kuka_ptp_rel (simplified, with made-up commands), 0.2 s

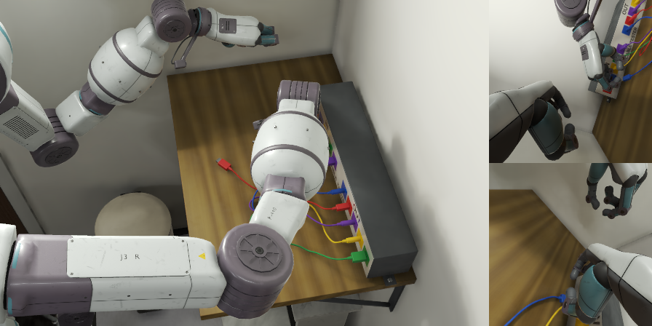R joints 89 8 -94 76 74 -41 -22, 717 272 55, 28 -1 -96, 3 100 -1, 8, tips 24 38 133, 28 79 135, 9 54 88. L joints 19 17 20 125 24 -64 -43, 652 446 179, 56 42 -72, -81 45 -36, 5, tips 24 -40 133, 27 -77 135, 9 -54 93. Torso joints 533. Base. Camera 418 -640 1205, 10 58 -81, 98 -18 -1

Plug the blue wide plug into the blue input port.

R: PTP_REL {A1 -1.06, A2 2.89, A3 -0.32, A4 3.27, A5 4.33, A6 1.61, A7 -6.08}
R: GRIP(14.3)
R: SET_middle({middle_x 0.0, middle_y 0.5, middle_z 4.3})
L: PTP_REL {A1 -0.03, A2 0.03, A3 0.07, A4 -0.10, A5 0.12, A6 0.07, A7 -0.04}
